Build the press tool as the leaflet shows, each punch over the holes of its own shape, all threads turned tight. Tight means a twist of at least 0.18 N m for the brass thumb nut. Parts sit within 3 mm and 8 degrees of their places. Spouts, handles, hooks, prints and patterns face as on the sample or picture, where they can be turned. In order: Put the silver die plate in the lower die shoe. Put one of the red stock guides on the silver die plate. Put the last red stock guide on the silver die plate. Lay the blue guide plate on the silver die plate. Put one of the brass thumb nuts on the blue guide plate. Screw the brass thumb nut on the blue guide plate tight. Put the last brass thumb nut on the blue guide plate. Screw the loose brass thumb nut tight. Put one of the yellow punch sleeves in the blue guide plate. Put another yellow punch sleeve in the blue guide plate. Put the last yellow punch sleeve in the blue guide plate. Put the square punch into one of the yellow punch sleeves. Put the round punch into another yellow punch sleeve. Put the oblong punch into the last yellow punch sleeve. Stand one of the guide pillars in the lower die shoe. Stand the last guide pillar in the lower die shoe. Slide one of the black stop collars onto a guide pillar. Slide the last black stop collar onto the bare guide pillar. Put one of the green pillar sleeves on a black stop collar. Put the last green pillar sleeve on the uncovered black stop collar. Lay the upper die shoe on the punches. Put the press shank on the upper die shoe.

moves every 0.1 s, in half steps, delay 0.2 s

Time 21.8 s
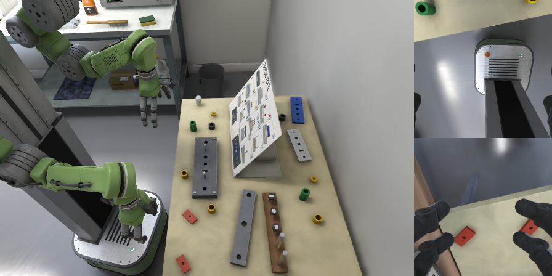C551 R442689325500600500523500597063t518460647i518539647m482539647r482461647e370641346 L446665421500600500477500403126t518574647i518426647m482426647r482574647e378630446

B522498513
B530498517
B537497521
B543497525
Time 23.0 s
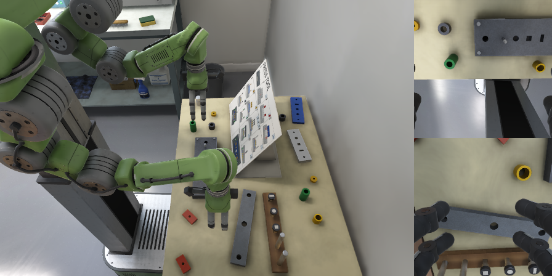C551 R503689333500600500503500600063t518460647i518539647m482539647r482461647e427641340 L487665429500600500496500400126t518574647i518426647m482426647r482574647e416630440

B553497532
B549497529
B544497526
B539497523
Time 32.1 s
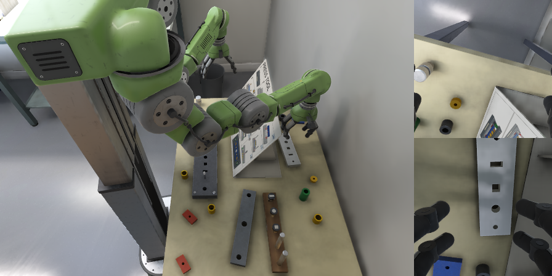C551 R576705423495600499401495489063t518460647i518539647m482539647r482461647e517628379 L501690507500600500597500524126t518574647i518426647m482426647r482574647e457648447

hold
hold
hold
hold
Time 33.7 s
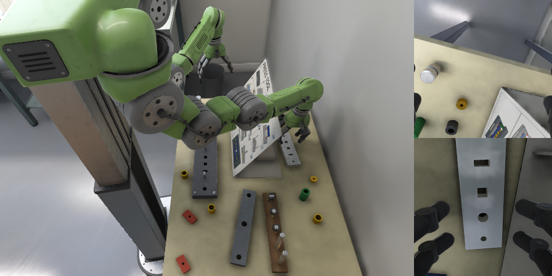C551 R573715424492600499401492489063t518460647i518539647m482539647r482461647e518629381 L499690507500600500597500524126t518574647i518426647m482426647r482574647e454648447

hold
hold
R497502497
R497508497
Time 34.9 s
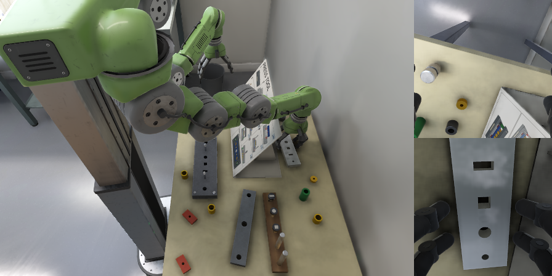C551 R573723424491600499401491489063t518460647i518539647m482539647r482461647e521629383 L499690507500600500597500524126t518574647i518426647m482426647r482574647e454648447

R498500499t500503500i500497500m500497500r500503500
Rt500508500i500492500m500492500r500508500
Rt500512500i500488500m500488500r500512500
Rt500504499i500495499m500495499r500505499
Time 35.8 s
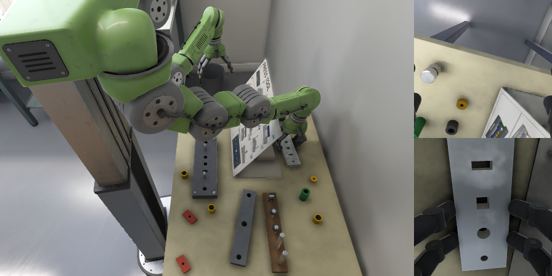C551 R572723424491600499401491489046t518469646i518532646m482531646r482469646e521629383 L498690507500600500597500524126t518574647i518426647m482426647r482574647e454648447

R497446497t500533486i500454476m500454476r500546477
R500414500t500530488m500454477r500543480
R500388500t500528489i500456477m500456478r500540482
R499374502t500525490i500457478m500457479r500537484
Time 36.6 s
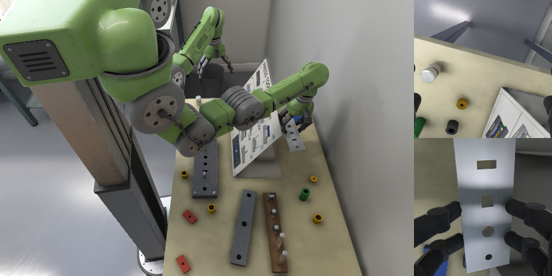C551 R572694424491600500401491489040t518474645i518530647m482530647r482474645e515625378 L498690507500600500597500524126t518574647i518426647m482426647r482574647e454648447

R498368499i500465485m500465486r500529490
R487376502498502499500t500519494i500467486m500467487r500527491
R471388505t500518494i500468486m500468487r500526491e491456508
R446410510t500517495i500469487m500469488r500525492e477470505 Le501504503
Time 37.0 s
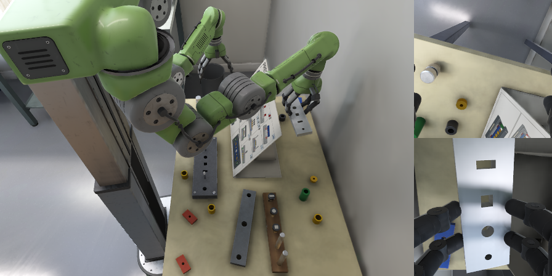C551 R572666424491600500401492489040t518473645i518529647m482530647r482474645e514610378 L499690507500600500597500524126t518574647i518426647m482426647r482574647e454648447

R424428514497502501500
R407450515497504501500t500517495m500470489r500524493
R398470512498504499500t500516495i500470488m500471489r500523493
R397498501499504502500i500472488m500472489
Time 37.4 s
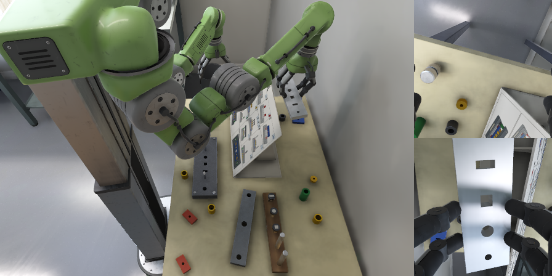C551 R562651426492600500401492490040t518473646i518529647m482530647r482473645e508606378 L499690507500600500597500524126t518574647i518426647m482426647r482574647e454649447

R402524490499504502500t500515495i500473489m500473490r500522494
R410550478497504501500
R415566469497504501500t500509497i500494498m500475491r500520493e444578459 Le501498503
R417584465499504502500t500488505i500521509m500506503r500494502
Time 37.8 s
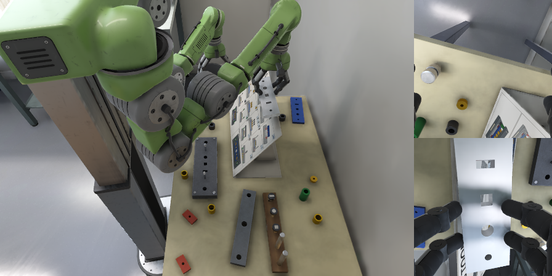C551 R541651427492600500401492493020t518478645i518514642m482531647r482474646e494611373 L498690507500600499597500524126t518574647i518426647m482426647r482574647e454649447

R419588466m500518507
R448550477499502502500m500517506
R480516490
Rt500499500r500498500
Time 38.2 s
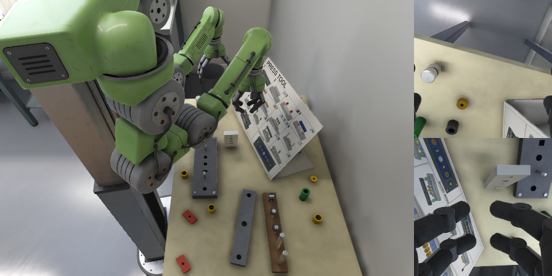C551 R523667420492600500400492496026t518477646i518519645m482519645r482480645e481628363 L498690507500600500597500524126t518574647i518426647m482426647r482574647e455649447

Ri500501500
R499498497500500500500
hold
R500500494t500496500i500504500m500504500r500496500
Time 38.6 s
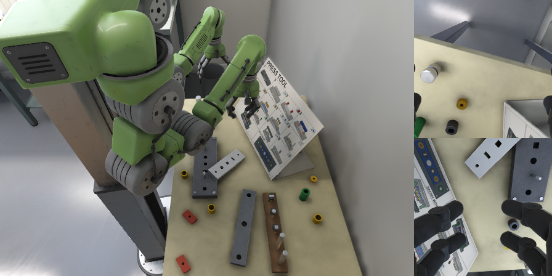C551 R521669419492600500400492497036t518474647i518526647m482526646r482474647e480630361 L499690507500600500597500524126t518574647i518426647m482426647r482574647e455649447

R509504486501504498500t500491500i500509500m500509500r500491500
R521510473501510498500t500488500i500512500m500513500r500487500
R538518453498516499500r500490500
R553526437499522497500
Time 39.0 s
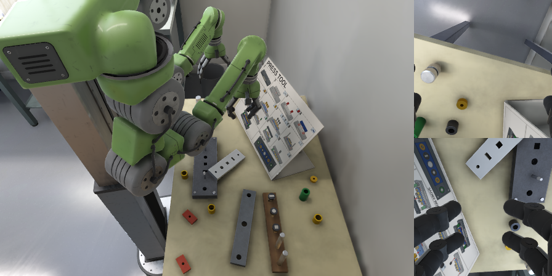C551 R522670418492600500400492498044t518470647i518530647m482529646r482471647e480631361 L498690507500600500597500524126t518574647i518426647m482426647r482574647e455649447

R567534422499526497500t500498500
R574536412497530497500e511516478
R576536411497532495500i500501500e514510481
R576538411497532495500e520518483 Le500500500
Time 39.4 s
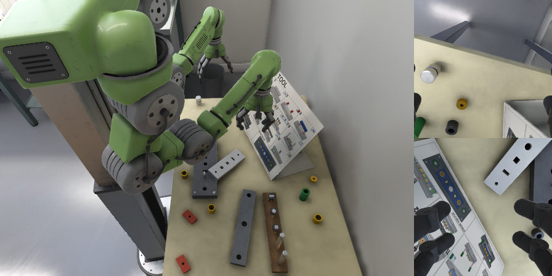C551 R533675406493600501401493514061t518461647i518538647m482539646r482461647e481635357 L499690507500600500597500524126t518574647i518426647m482426647r482574647e455649447

R576538411497530495500
R579536410497530495500
R580536412497532495500
R578538412497532495500
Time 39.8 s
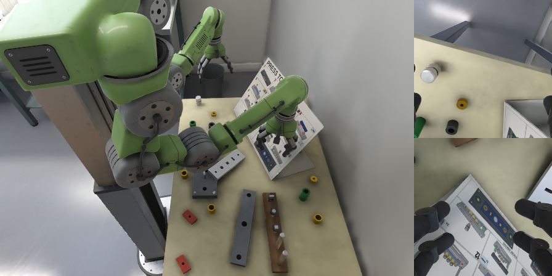C551 R550684386495600501407495536062t518461647i518539647m482539646r482461647e486639353 L498690507500600500597500524126t518574647i518426647m482426647r482574647e455649447

R575540415497530495500
R568544423499526496500
R553546439500522494500
R537546457499516496500
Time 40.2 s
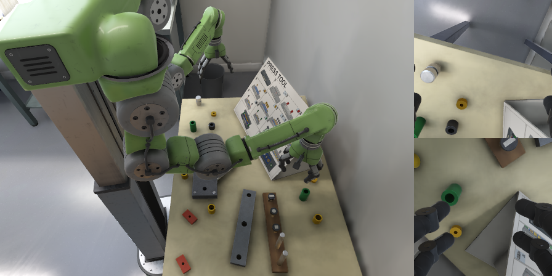C551 R567693368497600500418498557062t518461647i518539647m482539646r482461647e495642350 L499690507500600500597500524126t518574647i518426647m482426647r482574647e455649447

R520538477499508497500
R507526492
R498512499499500497500
hold
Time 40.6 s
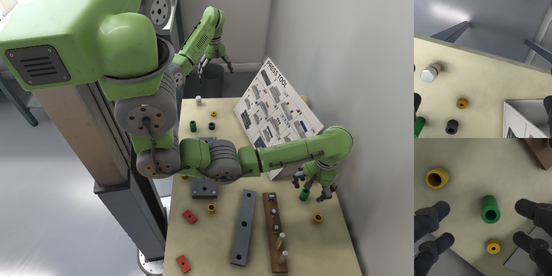C551 R577702358499600501425499567062t518461647i518539647m482539646r482461647e501645348 L499690507500600500597500524126t518574647i518426647m482426647r482574647e454649447

R498498499
hold
hold
Re500500500 Le500498500
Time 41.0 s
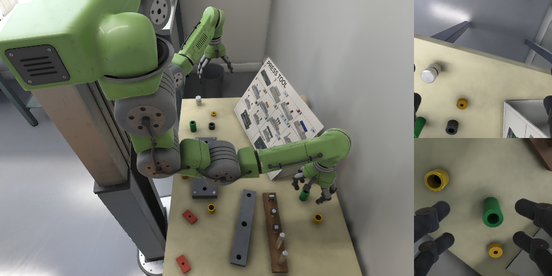C551 R577704357500600500425500567062t518461647i518539647m482539646r482461647e500646348 L498690507500600500597500524126t518574647i518426647m482426647r482574647e454649447

R498494499e500496500 L498494499e500494500
R498486499e500488500 L498486499e500488500
R498484499e500484500 L498484499e500486500
hold
hold
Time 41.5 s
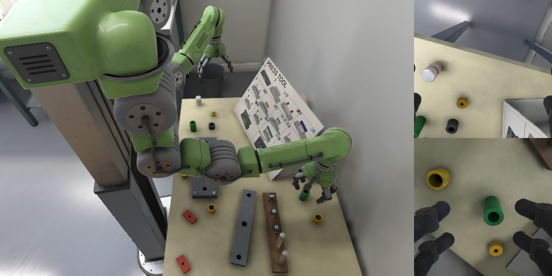C551 R577703358500600500425500567062t518461647i518539647m482539646r482461647e500645348 L499689507500600500597500524126t518574647i518426647m482426647r482574647e454647447

Re500500500 L498498499e500500500
Le502498501
R498498499
hold
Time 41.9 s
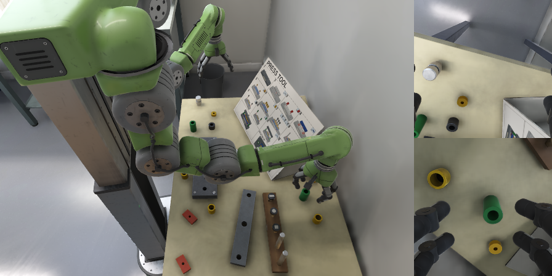C551 R577702358500600500425500567062t518461647i518539647m482539646r482461647e500644348 L499688507500600500597500524126t518574647i518426647m482426647r482574647e454646447

B496503500
B489509500
B480516500
B471523500
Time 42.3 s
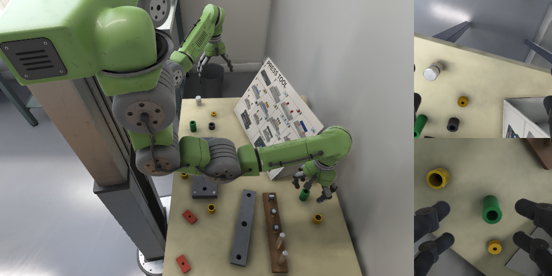C551 R575703358499600500425499567062t518461647i518539647m482539646r482461647e498644349 L497688507500600500597500524126t518574647i518426647m482426647r482574647e452646448

B464528500
B458533501
B453537501
B450539500
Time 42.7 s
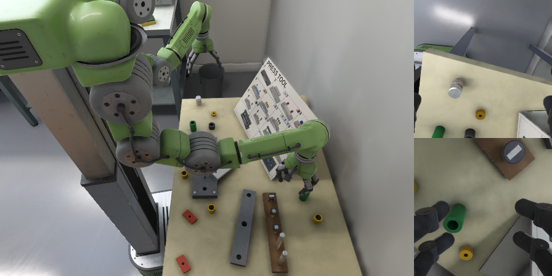C551 R561702366500600500425500567062t518461647i518539647m482539646r482461647e486644355 L483687515500600500597500524126t518574647i518426647m482426647r482574647e441646454

B449540500
B449541500
B450540500
B452538500
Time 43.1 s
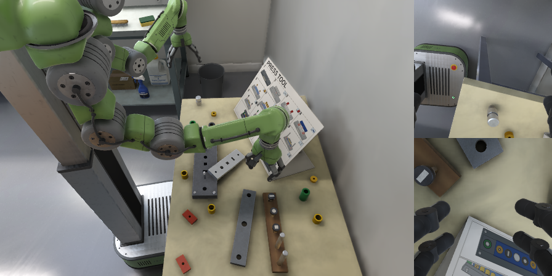C551 R536702380500600500425500567062t518461647i518539647m482539646r482461647e463644368 L458688529500600500597500524126t518574647i518426647m482426647r482574647e417646468

B456535501
B462530501
B469525500
B476519500
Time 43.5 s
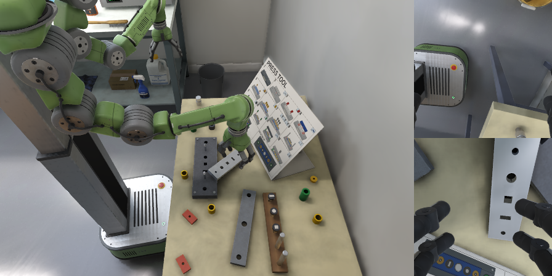C551 R513701394500600500425500566062t518461647i518539647m482539646r482461647e440643382 L434688543500600499597500524126t518574647i518426647m482426647r482574647e394646481

B484512500
B493505500
hold
hold
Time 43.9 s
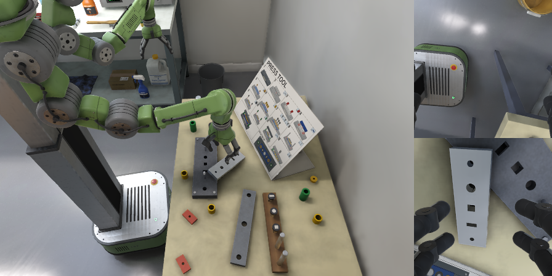C551 R502701399500600500425500566062t518461647i518539647m482539646r482461647e427644389 L424688548501600499597499524126t518574647i518426647m482426647r482574647e381646488

hold
hold
hold
hold
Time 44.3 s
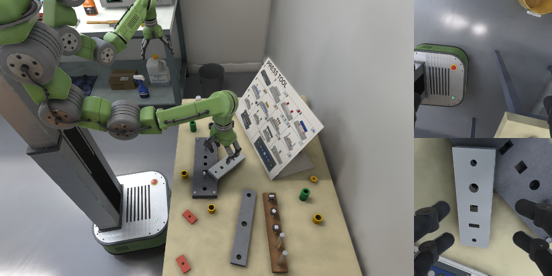C551 R504702398499600500425499566062t518461647i518539647m482539646r482461647e427643389 L426688547500600500597500524126t518574647i518426647m482426647r482574647e381646488

hold
hold
hold
R503506499501502503500
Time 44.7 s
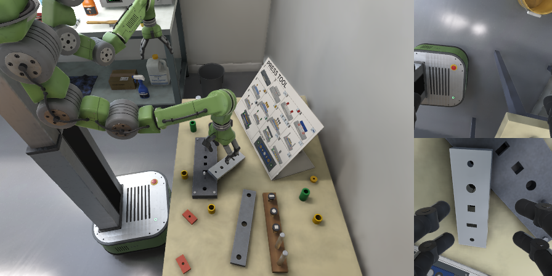C551 R503702399500600500425500566062t518461647i518539647m482539646r482461647e427644389 L424688548500600500597500524126t518574647i518426647m482426647r482574647e381646488

R505510497500502506500
R509520497500504513500
R516530497500506519500
R518534495500506521500
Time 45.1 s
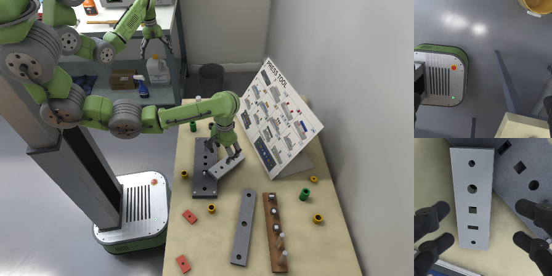C551 R504704399496600500426497567062t518461647i518539647m482539646r482461647e429643389 L425688548500600500597500524126t518574647i518426647m482426647r482574647e381646488

R518532495500506519500
R514524496500506515500
R508512496499504508500
R501504498
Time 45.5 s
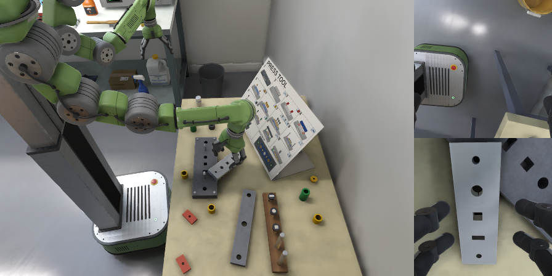C551 R508711398481598501431486571062t518461647i518539647m482539646r482461647e442638389 L425688548500600500597500524126t518574647i518426647m482426647r482574647e381646488

R496500499500500500500
hold
R498498499
hold
